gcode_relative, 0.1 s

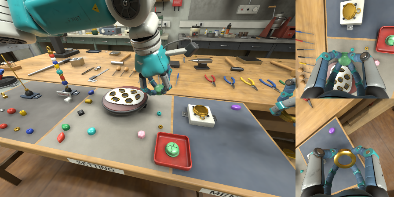R 471 -171 107, 41 11 -90, -80 -42 -42, 44, tips 0 -29 121, 29 0 121, 0 29 122, -29 0 122. L 434 136 110, 36 -12 -93, -48 -88 -7, 24, tips 0 19 122, 19 0 123, 0 -19 123, -19 0 123. Base. Head 26 35. Camera 155 38 279, 73 35 -58, 44 -90 0

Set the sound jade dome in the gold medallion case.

T1 G91 G1 X0.0 Y0.0 Z0.0 A0.0 B0.0 C0.0 S29.5
T2 G91 G1 X9.6 Y-20.4 Z-1.8 A1.0 B3.5 C0.2 S9.4
